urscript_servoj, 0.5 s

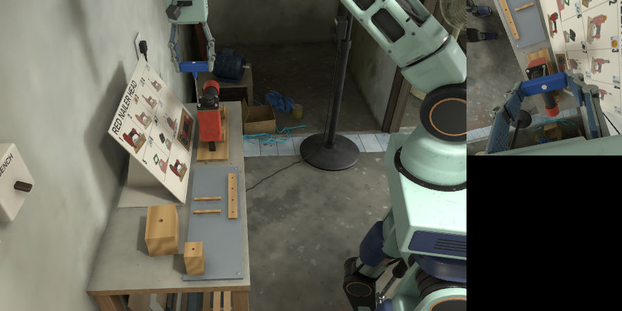R joints 22 44 -6 58 4 77 -127, 596 -267 328, 0 -1 -100, 99 17 0, 75. Torso joints 439. Base. Camera 293 633 783, 17 -75 -64, -98 -19 -4
servoj([0.3825, 0.7714, -0.1123, 1.0147, 0.0756, 1.3521, -2.2213])
rq_move(117)
set_torso([0.439])
set_base([0.000, 0.000, 0.0000])

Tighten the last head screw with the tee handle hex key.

servoj([0.3163, 0.8003, -0.2451, 1.0104, 0.1724, 1.3496, -1.7667])
rq_move(135)
set_base([0.000, 0.000, -0.0002])
